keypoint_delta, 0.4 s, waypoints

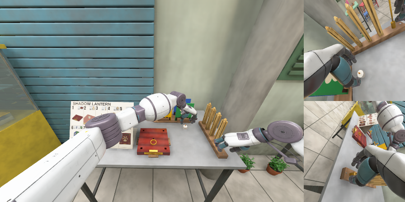R 417 506 370, 9 94 32, -96 0 27, 38, tips 22 29 153, 34 87 155, 9 87 154. L 271 515 614, -3 99 14, -97 0 -24, 61, tips 21 -17 153, 34 -98 155, 9 -98 154. Base. Head 0 29. Camera 588, 0 48 88, 100 0 0

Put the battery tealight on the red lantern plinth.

R500500500496500501505500499t500500500i500500500m500500500 L497535501513499504487500498t500493500i500508500m500508500 B500500500
